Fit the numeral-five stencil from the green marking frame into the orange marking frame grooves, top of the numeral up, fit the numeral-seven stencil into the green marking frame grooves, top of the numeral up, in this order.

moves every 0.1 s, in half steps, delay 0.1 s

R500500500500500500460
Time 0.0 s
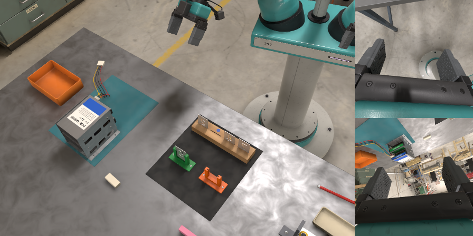C553 R487683459457573447562482424094 L612685433461582457443515581094

R499502497501502498460
R500504493500504496460
R498506485502508489460
R497508477501514482460
R498512468502518478464
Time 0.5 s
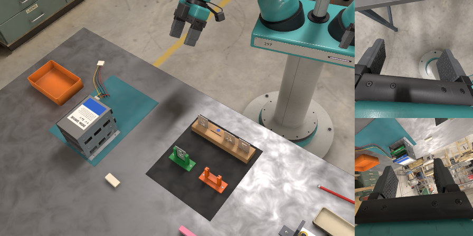C553 R486684456460577451556478420057 L612685433461581457443516581094

R498514464503520476500
R498518461504522474500
R500516462505522473500
R498516461503522472500
R500516462503522472500
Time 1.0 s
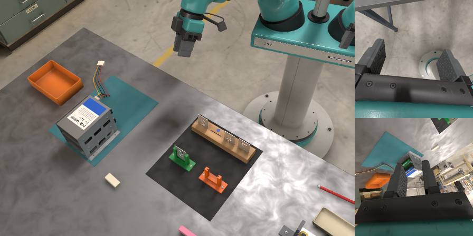C553 R486689446472587460532469410030 L612685433461581457443516581094

R500516462505524473500
R501514461505524473500
R498516461505522473500
R498516461503522472500
R499516460502522473500
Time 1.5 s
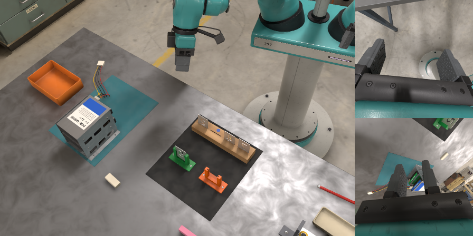C553 R486693436486594468507468405030 L612685433461581457443516581094

R501514461504522474500
R499514460505522473500
R499514460503522472500
R501514461503522472500
R501514461502522473500
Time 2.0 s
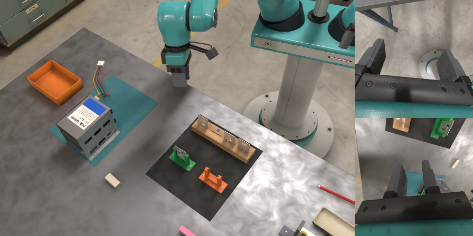C553 R486697424507596472476474406030 L612685433461581457443516581094

R499514460502522473500
R499514460503522472500
R499514460505522473500
R501516461505522473500
R501516461503522472500
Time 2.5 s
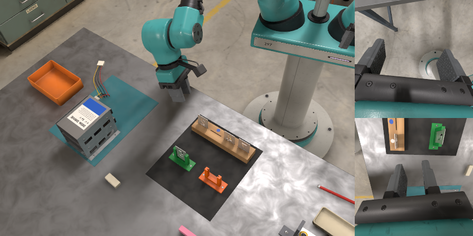C553 R486701413525593472452487413030 L612685433461581457443516581094

R498518461503522472500
R498522457503520476500
R496530449503516480500
R496536441500510488500
R493544438
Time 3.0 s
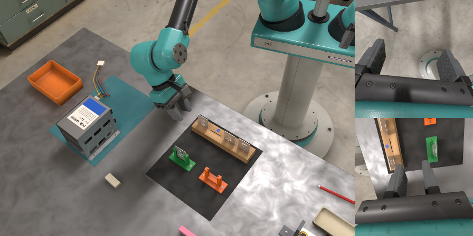C553 R485708400538587469437500422030 L612685433461581457443516581094

R496540449498500499500
R497530466
R497514482
hold
hold
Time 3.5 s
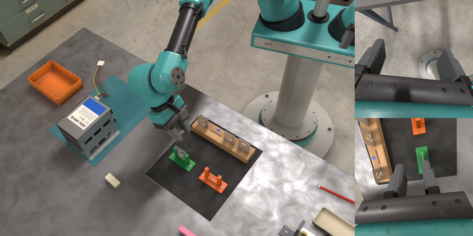C553 R485715392539587468437500422030 L612685433461581457443516581094

R500502500
R499510495
R496522488
R493536481
R492546479501498498486
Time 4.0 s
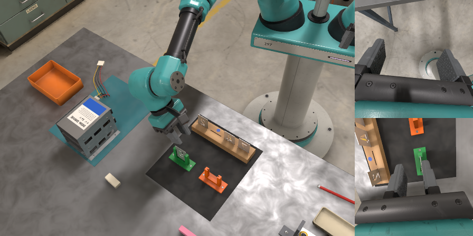C553 R484719390539587468437500422030 L612685433461581457443515581094

R493544484
R495538492
R497528498
R500522500
hold
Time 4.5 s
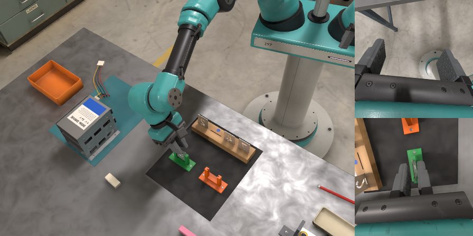C553 R483729388540586469438501422016 L612685433461581457443515581094

R500504500
hold
R500500500500500500484
hold
hold
hold
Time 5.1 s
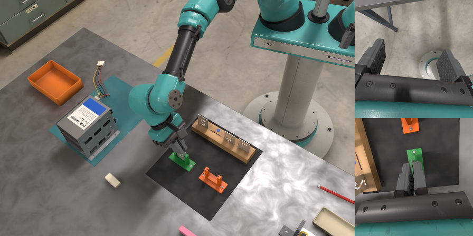C553 R483729388540586469438501422001 L612685433461581457443515581094

hold
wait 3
R500492500
R500484500
R500470500
R500460500
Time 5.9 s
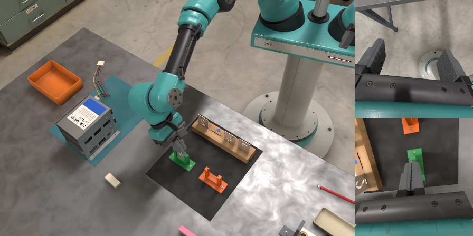C553 R483727388540586469438501422000 L612685433461581457443515581094

R500450500
R501448498
R513448489
R528454477
R549474462
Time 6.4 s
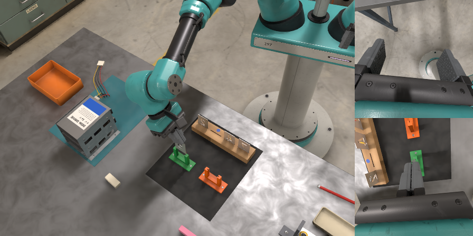C553 R484715387540586469438500422000 L612685433461581457443515581094

R561492450
R568500445
R565502446
R556504454
R542510465
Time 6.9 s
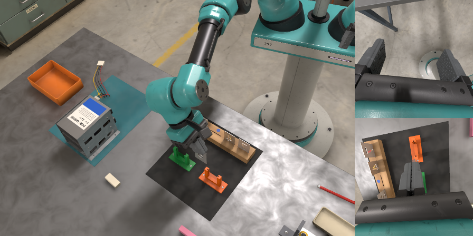C553 R501711373540587469438501422000 L612685433461581457443516581094

R527520479
R513526489
R504522498
R500514500
hold
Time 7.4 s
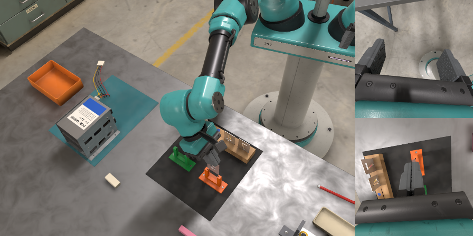C553 R506716369540586469438501422000 L612685433461581457443515581094

hold
hold
R501502498
R499502497
R498502499
hold
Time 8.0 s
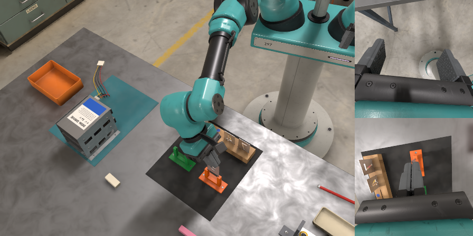C553 R506717369540586469438501422000 L612685433461581457443515581094

hold
hold
R500504500
R500508500
R500510500
R500508500
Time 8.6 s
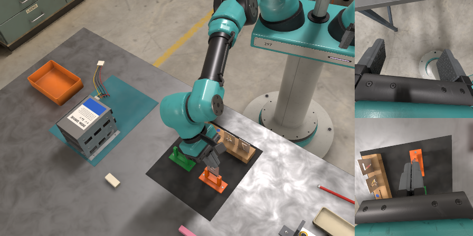C553 R506718369540586469438501422000 L612685433461581457443515581094

R500506500
hold
hold
R500510500
R500520500
R500528500
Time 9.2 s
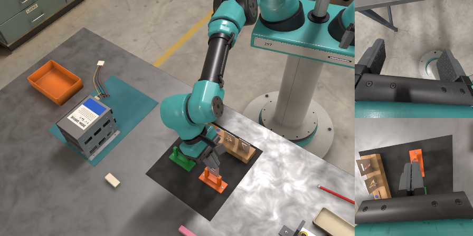C553 R506721369540586469438501422000 L612685433461581457443515581094

R500530500
R500532500
R500528500
R500520500
R500514500500502500514
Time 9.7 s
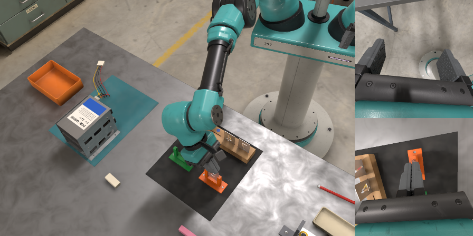C553 R506728369540586469438501422000 L612685433461581457443515581094

hold
R500502500500500500500
hold
hold
hold
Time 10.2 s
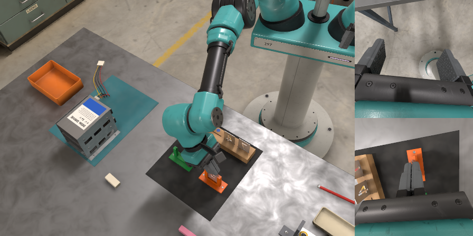C553 R506729369539586469437501422008 L612685433461581457443515581094

hold
hold
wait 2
R500488500500500500516
R502474501
R506456506
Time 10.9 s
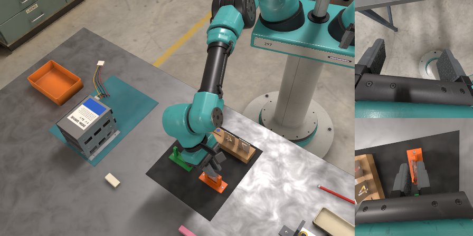C553 R506728369539586469437501422018 L612685433461581457443515581094

R512446512
R530458528
R549484546
R561498558
R567504564
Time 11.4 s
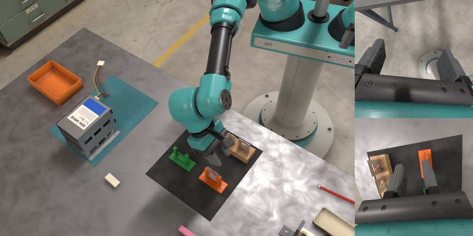C553 R514719376539586469437500422030 L612685433461582457443515581094

R567504564
R558506559500500500500
R547504545
R532502529
R517502518
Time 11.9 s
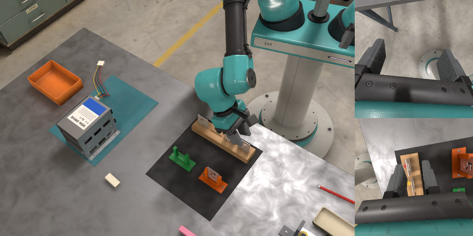C553 R529720391539586468437500423030 L612685433461582457443515581094

hold
hold
hold
R500500500
R500502500
R500512500
